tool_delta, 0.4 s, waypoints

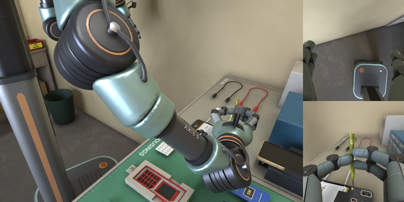R 239 313 475, 41 1 91, 91 -2 -41, 0, tips 0 -10 130, 12 6 131, -12 6 131. L -105 238 1104, 31 93 21, 55 0 -84, 126, tips 0 75 145, 12 -74 147, -12 -74 147. Base. Camera 398, 0 51 86, 100 0 0

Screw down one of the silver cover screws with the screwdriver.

R500499500501500500500t500517490i500483487m500482483 L499499500 B500500500
